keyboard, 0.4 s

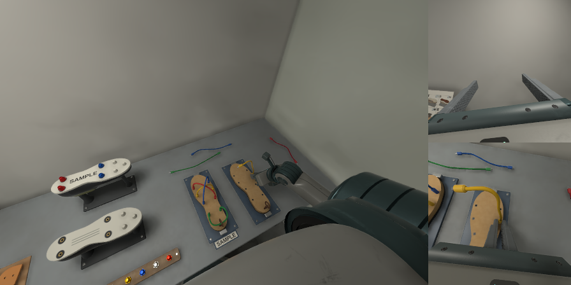R 204 727 417, -23 86 46, 90 0 45, 10. L -626 248 29, -37 7 93, 88 -28 37, 128. Base. Head -27 49. Camera 1603, 0 75 66, 100 0 0

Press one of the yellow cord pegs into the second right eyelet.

R> d1 f17 s3 x10 L> s1
